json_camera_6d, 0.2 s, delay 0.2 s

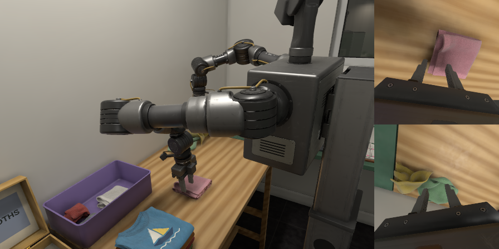R 71 -43 1383, 4 93 37, 2 37 -93, 41. L 0 248 1011, 12 87 47, 54 -46 71, 46. Base. Camera 662, -4 -93 -37
{"right": {"position": [0.071, -0.043, 1.383], "rotation": [0.999, -0.046, 0.006, 0.023, 0.369, -0.929], "gripper": 0.041}, "left": {"position": [0.000, 0.248, 1.011], "rotation": [-0.831, -0.172, 0.528, 0.543, -0.456, 0.705], "gripper": 0.046}, "base": [0.000, 0.000, 0.000]}

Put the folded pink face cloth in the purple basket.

{"right": {"position": [0.071, -0.043, 1.382], "rotation": [0.999, -0.046, 0.006, 0.023, 0.369, -0.929], "gripper": 0.041}, "left": {"position": [-0.001, 0.246, 1.014], "rotation": [-0.831, -0.172, 0.529, 0.541, -0.470, 0.697], "gripper": 0.046}, "base": [0.000, 0.000, 0.000]}
